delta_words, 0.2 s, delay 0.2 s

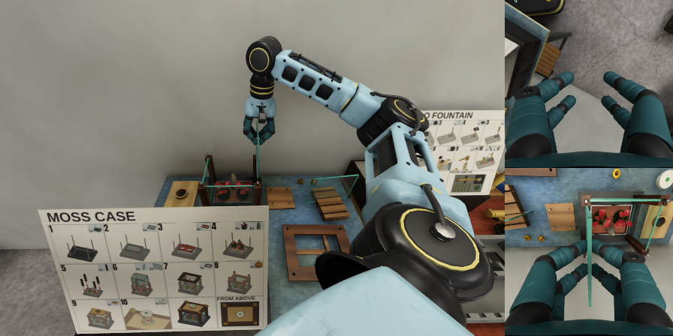R 18 330 475, -4 100 3, -100 -4 -2, 0, tips 19 -6 130, 19 7 130, -19 7 131, -19 -6 131. L -550 405 -23, 0 100 0, -84 0 -55, 36, tips 19 26 131, 19 -26 131, -19 -26 131, -19 26 131. Base. Head -39 44. Camera 657, 0 70 72, 100 0 0

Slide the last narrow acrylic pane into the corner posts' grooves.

R down 12 near 2 tipaway 1t500521487i500466475m500464471r500535473 L right 0t500500500i500500500m500500500r500500500 B500500500
